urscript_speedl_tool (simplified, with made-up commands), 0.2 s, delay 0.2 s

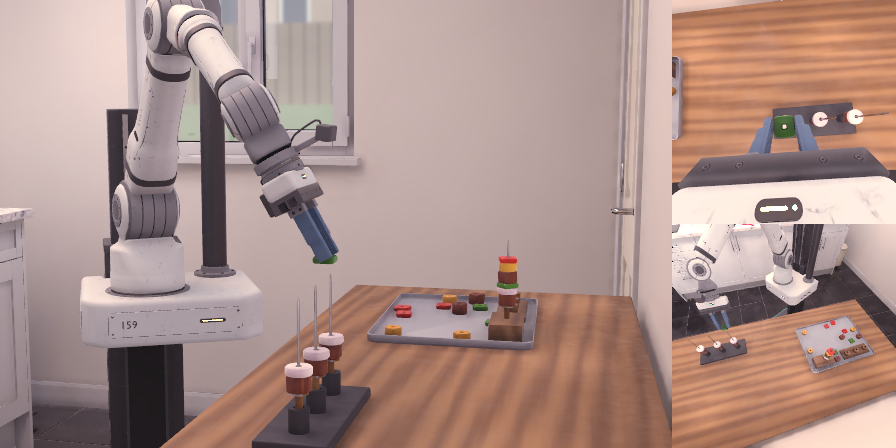R -15 206 1359, 48 87 -11, -24 1 -97, 31. Base. Camera 432, 0 12 99, 100 0 0

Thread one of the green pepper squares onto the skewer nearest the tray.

speedl(in_tool([-0.027, 0.001, 0.053, 0.00, 0.00, 0.00]), a=5)
rq_move(187)
set_base([0.000, 0.000, 0.00])
